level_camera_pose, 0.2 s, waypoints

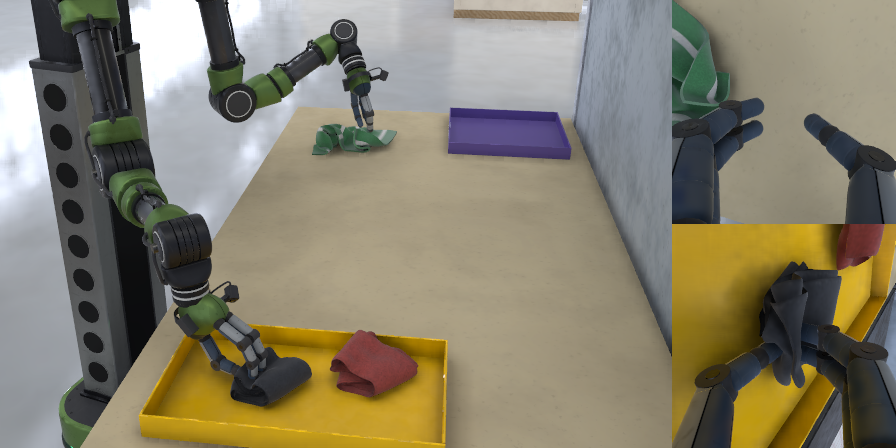R -139 742 1014, 63 71 -33, 62 -71 -34, 9, tips 0 -8 144, 12 19 146, -12 18 146. L 84 653 2008, 20 98 1, 25 -4 -97, 37, tips 0 27 146, 12 -26 146, -12 -27 146. Base. Camera 1571, 0 43 90, 100 0 0
R465685503563571467562429466009t500500500i500500500m500500500 L521663752520598501525496403037t500500500i500500500m500500500 B500500500

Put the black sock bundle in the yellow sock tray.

R465686503563571467562429467000t500510494i500490496m500488495
